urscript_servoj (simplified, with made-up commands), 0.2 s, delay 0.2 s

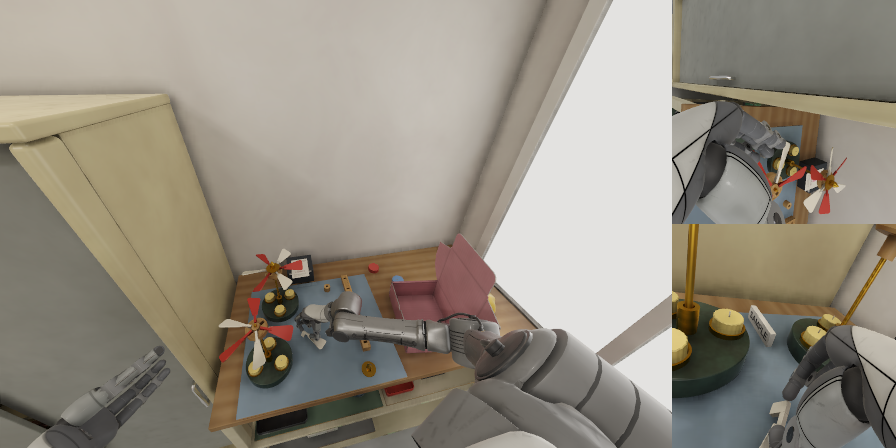R joints 14 41 -45 96 39 -30 21, 570 -209 834, 1 29 -96, 90 41 13, 15, tips 16 29 122, 18 73 124, 7 48 73, -11 45 65. L joints 4 30 0 144 -135 79 -37, 466 114 1212, 54 -84 -1, -45 -30 84, 104, tips 9 10 133, 25 -112 135, 6 -113 135, -11 -113 131. Torso joints 909. Base. Camera 129 -49 1627, 69 -45 -56, -55 -84 0
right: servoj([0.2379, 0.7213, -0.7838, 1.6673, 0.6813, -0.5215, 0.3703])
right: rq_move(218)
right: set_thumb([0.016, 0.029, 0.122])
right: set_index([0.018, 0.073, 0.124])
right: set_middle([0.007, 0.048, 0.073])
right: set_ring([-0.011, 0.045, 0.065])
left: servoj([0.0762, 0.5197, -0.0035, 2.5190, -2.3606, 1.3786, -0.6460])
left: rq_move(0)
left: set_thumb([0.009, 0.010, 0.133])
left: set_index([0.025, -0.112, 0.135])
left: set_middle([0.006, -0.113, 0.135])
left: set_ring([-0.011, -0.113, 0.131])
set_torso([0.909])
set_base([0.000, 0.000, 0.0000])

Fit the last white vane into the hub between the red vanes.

right: servoj([0.3773, 0.9393, -1.0365, 1.7068, 1.0118, -0.3553, 0.0807])
right: rq_move(255)
right: set_thumb([0.016, 0.033, 0.121])
right: set_index([0.019, 0.069, 0.123])
right: set_middle([0.007, 0.048, 0.072])
right: set_ring([-0.011, 0.045, 0.064])
left: servoj([0.0791, 0.5198, -0.0022, 2.5200, -2.3595, 1.3825, -0.6439])
set_torso([0.908])
set_base([0.000, 0.000, -0.0002])
